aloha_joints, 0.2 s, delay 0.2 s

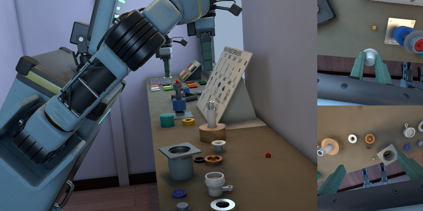R joints 164 13 -91 70 -56 110 -118, 495 -60 284, 0 0 -100, 0 -100 0, 110. L joints 59 118 -13 96 116 -100 -2, 348 584 170, -1 0 -100, -2 -100 0, 22. Torso joints 280. Base. Camera 448 -1072 412, -9 97 -22, 99 7 -10
[1.036, 2.051, -0.233, 1.667, 2.032, -1.754, -0.039, 0.20, 2.865, 0.236, -1.588, 1.225, -0.971, 1.912, -2.052, 1.00, 0.280, 0.000, 0.000, 0.000]

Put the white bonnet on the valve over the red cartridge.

[0.808, 2.140, 0.015, 1.747, 2.165, -1.692, 0.140, 0.16, 2.866, 0.235, -1.587, 1.224, -0.971, 1.912, -2.052, 1.00, 0.279, 0.000, 0.000, 0.000]
